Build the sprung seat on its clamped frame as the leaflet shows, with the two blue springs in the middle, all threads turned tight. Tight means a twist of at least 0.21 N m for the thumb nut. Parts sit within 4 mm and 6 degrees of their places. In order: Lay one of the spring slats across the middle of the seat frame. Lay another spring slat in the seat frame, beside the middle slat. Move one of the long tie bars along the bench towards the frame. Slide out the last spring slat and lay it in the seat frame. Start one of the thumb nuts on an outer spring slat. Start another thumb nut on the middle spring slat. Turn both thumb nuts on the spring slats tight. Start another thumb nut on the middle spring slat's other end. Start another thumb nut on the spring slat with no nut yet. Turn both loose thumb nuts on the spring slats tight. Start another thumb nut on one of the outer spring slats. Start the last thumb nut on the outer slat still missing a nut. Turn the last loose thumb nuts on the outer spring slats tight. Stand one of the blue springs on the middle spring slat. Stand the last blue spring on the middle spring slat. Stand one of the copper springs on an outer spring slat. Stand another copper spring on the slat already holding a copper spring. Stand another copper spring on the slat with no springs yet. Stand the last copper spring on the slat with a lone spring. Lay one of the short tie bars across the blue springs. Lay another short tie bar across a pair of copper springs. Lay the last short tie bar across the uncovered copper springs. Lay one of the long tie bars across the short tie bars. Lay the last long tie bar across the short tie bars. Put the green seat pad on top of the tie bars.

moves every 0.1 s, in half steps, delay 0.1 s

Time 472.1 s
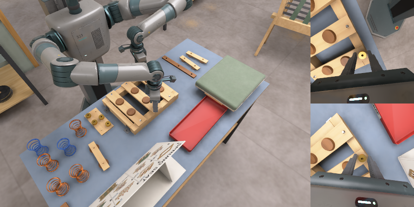C555 R492712393500600500524500403041e410629377 L469712455500600500438500578041e528627513

R498498499500344500500 L499498502500344500500
R497498500500344500500 L499498502502344501500e489468502
R497498500500344500500 L497498500502344501500
R497498500500344500500e503524495 L497498500500344500500
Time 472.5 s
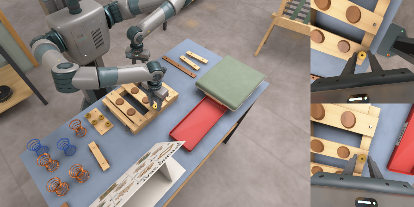C555 R492712392500600500589500455041e409634375 L469712455500600500400500505041e526622514

R499498502500344500500 L497498500500344500500
R497498500500344500500 L497498500500344500500e486466500
R498498503500344500500 L497498500500344500500
R497500500500344500500 L497498500500344500500
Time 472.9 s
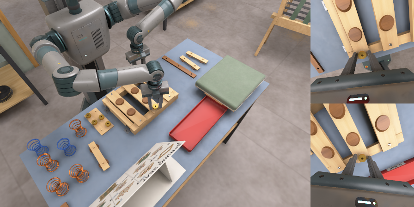C555 R492712393500600500593500538041e409638374 L469712455500600500431500427041e524616513

R497498500500356500500 L497498500500354500500e484468498
R497498500500396500500 L499498502500396500500
R497498500500442500473 L499498502500442500473
hold
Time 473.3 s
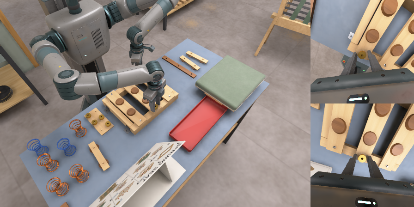C555 R492712392500600500545500590041e409640373 L469712455500600500497500400041e521612513

hold
hold
R497498500498512499500 L497498500500510500500
R497498500498552499500 L497498500500550500500
